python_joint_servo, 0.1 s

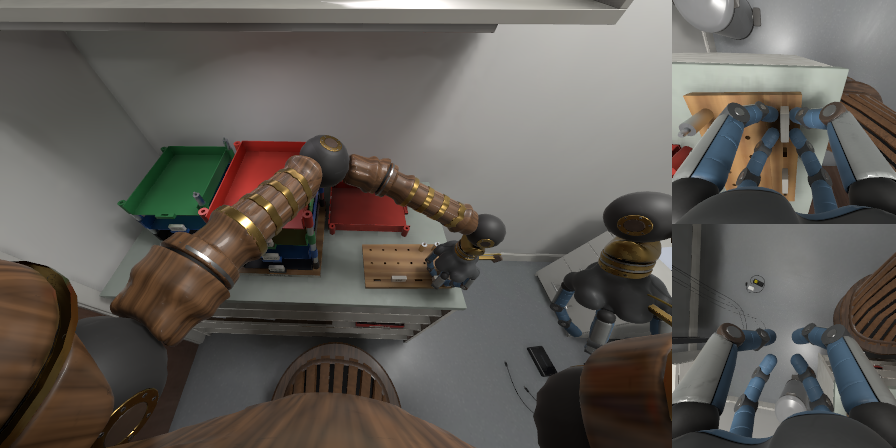R joints 100 107 -103 141 97 -99 -9, 244 -537 236, -46 -24 -85, 56 67 -49, 38, tips 0 -29 179, 29 0 179, 0 29 179, -29 0 179. L joints -18 85 -108 85 -94 71 -26, 444 -325 36, 0 0 -100, -64 -76 0, 28, tips 0 24 179, 25 0 179, 0 -24 179, -25 0 179. Torso joints 328. Base. Head 5 54. Camera 108 1 763, 59 6 -81, 9 -100 0
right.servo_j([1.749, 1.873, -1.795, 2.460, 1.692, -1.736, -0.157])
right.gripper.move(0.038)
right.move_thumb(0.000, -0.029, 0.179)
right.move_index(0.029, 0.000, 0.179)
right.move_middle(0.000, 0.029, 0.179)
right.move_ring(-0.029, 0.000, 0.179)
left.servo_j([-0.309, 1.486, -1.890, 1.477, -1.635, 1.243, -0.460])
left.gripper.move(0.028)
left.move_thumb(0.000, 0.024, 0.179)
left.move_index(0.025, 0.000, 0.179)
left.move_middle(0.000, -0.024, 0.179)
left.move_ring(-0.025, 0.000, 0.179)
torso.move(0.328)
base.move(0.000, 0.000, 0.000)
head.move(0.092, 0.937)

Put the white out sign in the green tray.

right.move_thumb(0.000, -0.030, 0.179)
right.move_index(0.030, 0.000, 0.179)
left.gripper.move(0.009)
left.move_thumb(0.000, 0.013, 0.179)
left.move_index(0.013, 0.000, 0.179)
left.move_middle(0.000, -0.013, 0.179)
left.move_ring(-0.013, 0.000, 0.179)
